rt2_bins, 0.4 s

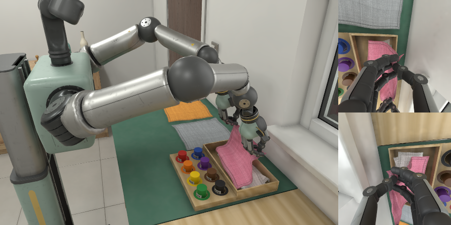R 681 -228 162, 35 0 -94, -94 1 -35, 0, tips 0 -2 143, 23 1 144, 0 14 149, -23 -1 143. L 678 -40 185, 36 1 -93, 93 -1 36, 0, tips 0 4 142, 23 0 143, 0 -13 148, -23 -1 144. Base. Camera 174 -890 721, 23 86 -46, 96 -27 -2

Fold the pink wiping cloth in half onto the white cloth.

0 132 129 112 128 123 129 255 128 128 128 128 128 128 128 128 128 128 128 128 132 128 110 128 124 128 255 128 128 128 128 128 128 128 128 128 128 128 128 128 128 128
